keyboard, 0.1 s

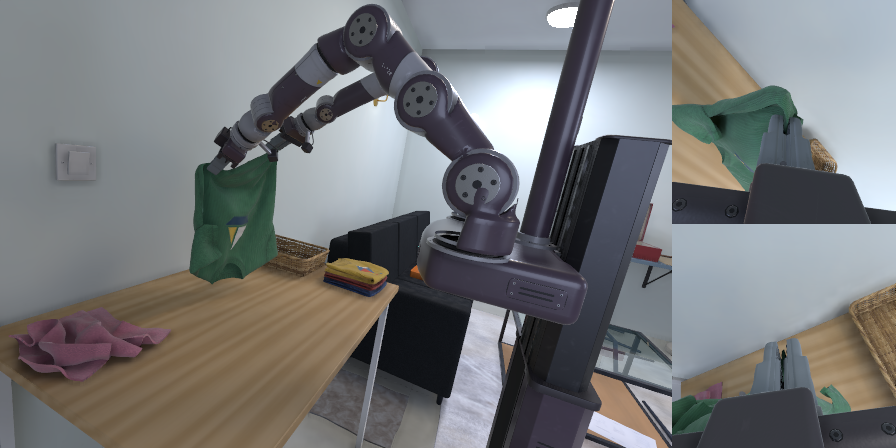R -212 -4 1068, -74 60 32, 53 21 82, 7. L -308 66 850, -64 63 44, -4 -60 80, 4. Base. Camera 463, 3 19 98, 99 -14 0

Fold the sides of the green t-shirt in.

R> a8 w4 j1 x2 L> a6 f8 w6 k2 e2 j2
